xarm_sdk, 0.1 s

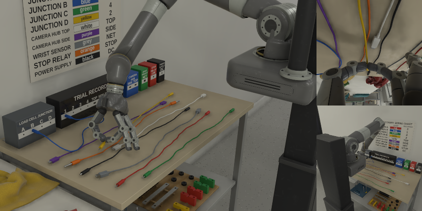R 507 342 47, -13 41 -90, -98 -19 5, 0, tips 0 -18 158, 30 105 171, 0 4 160, -30 104 171. Base. Camera -388 1323 761, 52 -76 -40, -82 -58 3
arm.set_servo_cartesian([506.7, 342.0, 47.1, 176.5, 25.1, -80.5])
arm.set_gripper_position(0)
arm.move_thumb(0.0, -17.6, 158.5)
arm.move_index(30.3, 104.9, 171.0)
arm.move_middle(0.0, 3.9, 160.1)
arm.move_ring(-30.3, 103.8, 171.3)
base.move(0.0, 0.0, 0.0)

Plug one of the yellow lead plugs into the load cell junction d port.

arm.set_servo_cartesian([517.9, 345.3, 59.9, 175.9, 24.7, -92.2])
arm.move_thumb(0.0, -11.8, 156.2)
arm.move_index(30.3, 96.9, 175.0)
arm.move_middle(0.0, -4.1, 155.1)
arm.move_ring(-30.3, 97.8, 174.3)
base.move(-0.1, 0.0, 0.0)
